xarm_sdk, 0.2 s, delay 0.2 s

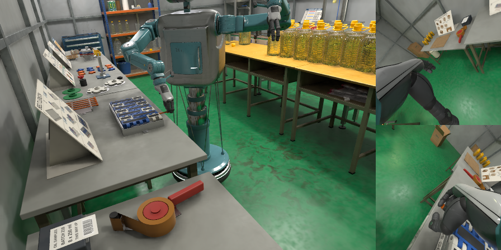R 537 45 885, -13 -12 -98, 70 70 -17, 10, tips 18 29 106, 18 65 108, 6 43 74. L 304 501 1190, 0 0 -100, -97 -25 0, 96, tips 15 26 116, 21 -120 116, 4 -119 117. Base. Camera 1589 582 1365, -83 -35 -43, -35 93 -8
right.set_servo_cartesian([537.0, 44.7, 884.9, -170.0, -0.4, 135.0])
right.set_gripper_position(89)
right.move_thumb(17.6, 29.0, 106.1)
right.move_index(17.8, 65.1, 107.9)
right.move_middle(6.3, 43.1, 74.0)
left.set_servo_cartesian([303.7, 500.6, 1189.5, 179.9, -0.2, -75.4])
left.set_gripper_position(850)
left.move_thumb(14.8, 25.6, 115.6)
left.move_index(21.3, -119.7, 116.0)
left.move_middle(3.7, -119.4, 117.4)
base.move(0.0, 0.0, 0.0)

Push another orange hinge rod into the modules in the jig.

right.set_servo_cartesian([559.1, 21.9, 885.0, -170.1, -0.3, 135.0])
right.set_gripper_position(87)
right.move_thumb(17.5, 28.8, 106.2)
right.move_index(17.7, 64.2, 107.9)
right.move_middle(6.3, 43.2, 74.1)
left.set_servo_cartesian([303.7, 500.6, 1189.5, 179.9, -0.2, -75.5])
left.move_thumb(14.4, 25.9, 115.5)
left.move_index(21.2, -120.1, 116.1)
left.move_middle(3.8, -119.1, 117.2)
